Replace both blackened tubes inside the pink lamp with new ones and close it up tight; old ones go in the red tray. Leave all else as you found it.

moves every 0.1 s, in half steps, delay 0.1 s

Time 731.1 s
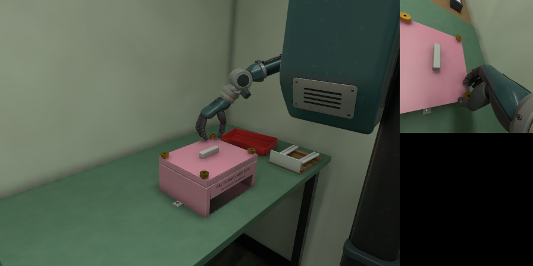C521 R513593493504600501403504478038t517519625i521572625m504573625r488573621l473575609e610514504

R547498524
R541498453
R525500411
R510500411i501490499
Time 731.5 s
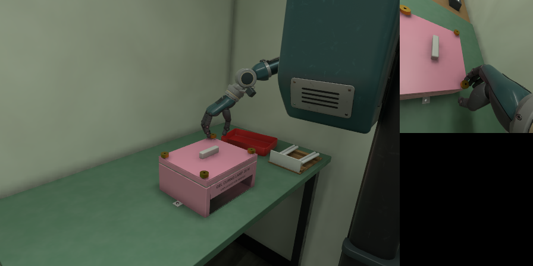C521 R519593494503600502402503478043t515520624i521579626m503578627r488573621l473575609e616513503

R471500464m501492498
R440502526i500499500m500498499
R466500571i500501500
R520500576
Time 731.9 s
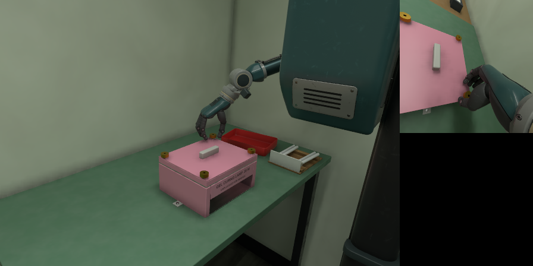C521 R512593491504600501403504478037t516520624i521572625m504572625r488573621l473575609e610515504

R546498522e544488490
R542500452e535488491
R524500414
R508502412i501490500m501499500
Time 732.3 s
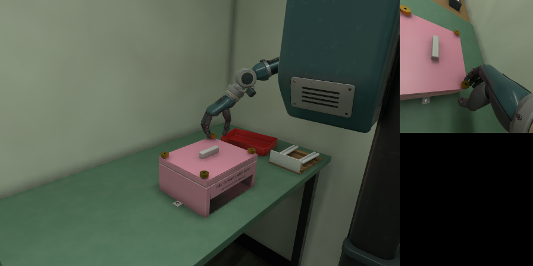C521 R519593493503600502402503478043t515520624i521578626m502578626r488573621l473575609e616513503

R471502464i500496500m502493499
R440500526i500499500
R469500572i500501500
R521500578
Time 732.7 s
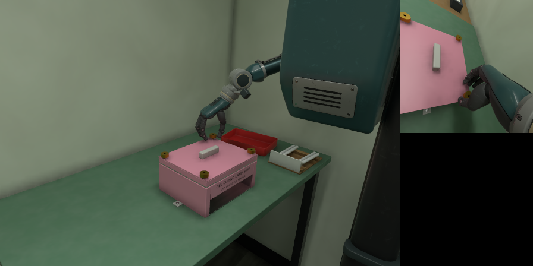C521 R513593493504600501403504478038t517519625i521572625m504573625r488573621l473575609e610514504

R547498524
R542498452
R526500413e514494495
R510502411i501490499m500499500
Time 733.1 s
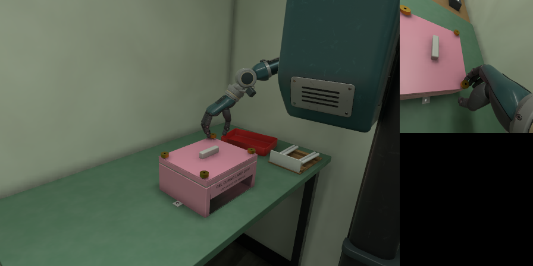C521 R519593491503600501403503478042t515520624i521575626m504579626r487575622l473575609e617513502

R475500466m500492499
R445500525i500499500m500498500
R462500545498500504500i500501500
R502502532498500508500m500501500
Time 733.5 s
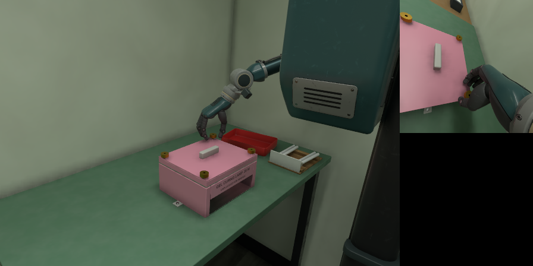C521 R513593491503600500403503478037t515520624i521572625m504572625r488573621l473575609e610514504

R519500514500500507500
R512498499
hold
hold
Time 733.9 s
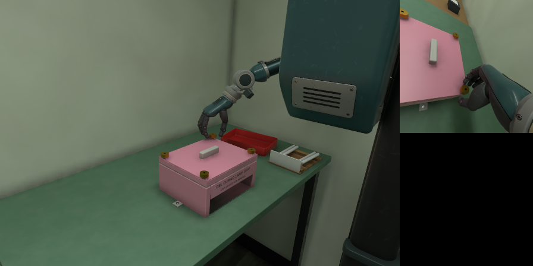C521 R515593494500600500403500478037t515520624i521573625m504573625r488573621l473575609e614514503

hold
hold
Rt500505500i500496500m500495500r500495500l500496500
hold
Rt500505500i500496500m500495500r500495500l500495500
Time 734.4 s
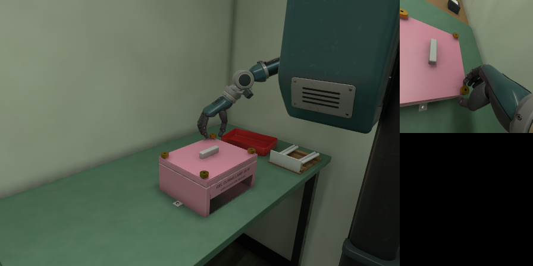C521 R515593493500600500403500478033t515523624i521571625m504571626r488571621l473573609e613514503

Rt500504500i500496500m500495500r500495500l500495500
Rt500504500i500496500m500495500r500495500l500495500
Rt500504500i500495500m500495500r500495500l500495500
Rt500504500i500495500m500494500r500495500l500495500
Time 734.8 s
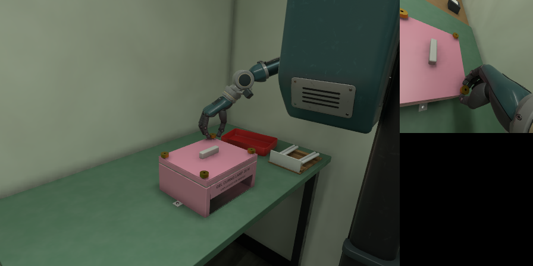C521 R515593494500600500403500478022t515528624i521566625m504564626r488564621l473567609e613514503

Rt500499500i500495500m500499500r500495500l500495500
Rt500501500i500499500m500498499r500496500l500495500
Rt500508498i500497499m500497498r500497500
Rt501515496i499495498m500496498
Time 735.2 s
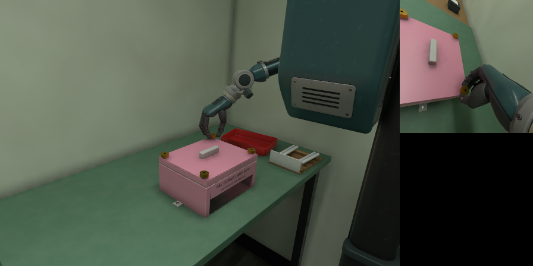C521 R515593493500600500403500478020t515528625i521563626m504563626r488559621l472561609e613514503

Rt501516495i499494498m500495498
R501496497i500493498m501494498r500499500l500499500
R499494496t500511497i500493498
R499492496
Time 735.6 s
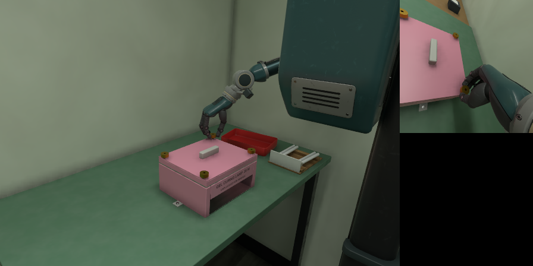C521 R515593494500600500403500478017t516531624i521563625m504563626r488557621l472559609e614514503

hold
Rm500494498
hold
hold
R499494496
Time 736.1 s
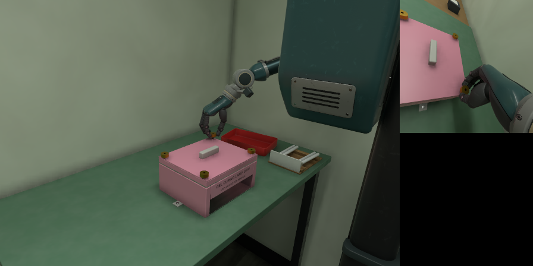C521 R515592493500600500403500478017t516531624i521563625m504563626r488557621l472559609e614513503

R501488497
R501482497
R502476499
R511472505500498500500
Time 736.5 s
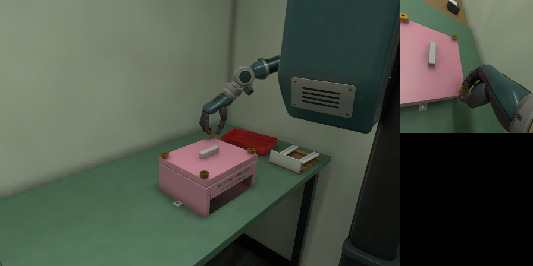C521 R515589494500600500403500478017t516531624i521563625m504563626r488557621l472559609e615512503

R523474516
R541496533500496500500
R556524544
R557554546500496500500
